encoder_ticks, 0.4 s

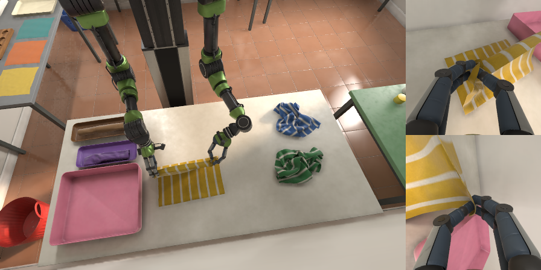R joints -13 -7 107 4 -84 9, 554 -114 172, 82 13 -56, 57 -5 82, 0, tips 0 -4 145, 12 5 147, -12 5 148. L joints 19 -5 89 67 -92 19, 524 174 137, 71 -44 -55, -48 -87 8, 0, tips 0 5 145, 12 -5 148, -12 -8 147. Torso joints 765. Base. Camera 822 88 1057, -44 5 -90, 14 99 -1
1905,1974,3267,2095,1092,2151,0,0,-4,145,12,5,147,-12,5,148,2269,1986,3063,2816,997,2261,0,0,5,145,12,-5,148,-12,-8,147,765,0,0,2048

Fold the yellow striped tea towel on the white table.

1924,2071,3124,2106,1069,2139,1,0,13,136,12,-10,139,-12,-12,139,2236,2056,2967,2804,1036,2361,0,0,-11,137,12,11,140,-12,5,141,765,0,0,2048
